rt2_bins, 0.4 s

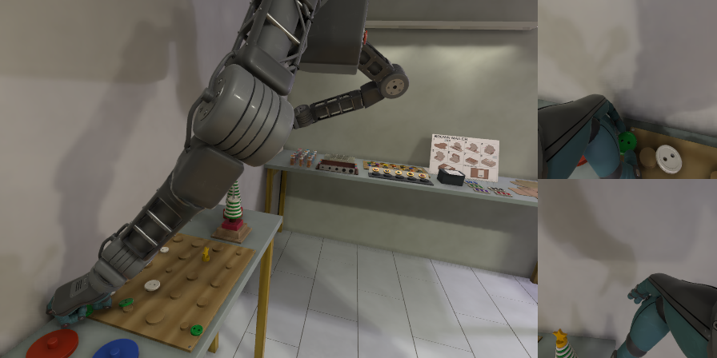R 259 -304 266, 31 52 -79, 95 -20 24, 96, tips 15 -12 123, 21 106 124, 4 106 125, -13 107 122. L 401 425 -4, 22 -26 -94, -77 -64 0, 19, tips 17 -23 106, 17 -69 107, 6 -44 74, -10 -40 65. Base. Camera -83 799 479, 24 -92 -30, -96 -27 7

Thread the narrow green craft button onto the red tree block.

0 128 128 128 128 128 128 0 128 128 128 128 128 128 128 128 128 128 128 128 128 128 136 128 128 128 247 129 123 127 129 133 127 128 128 125 128 128 125 128 128 128
